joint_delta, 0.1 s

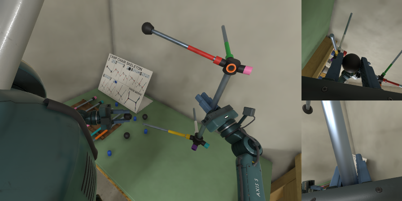R joints 43 25 -39 80 -37 48 -88, 560 -21 380, 19 95 26, 98 -20 2, 18. L joints -27 58 -18 120 49 20 -82, 393 219 198, 84 -55 0, 18 26 95, 34. Torso joints 441. Base. Camera 121 -186 677, 57 55 -61, 74 -67 8

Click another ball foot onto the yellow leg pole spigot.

R500500500500501500500482 L531493473477489504510466 B500500500
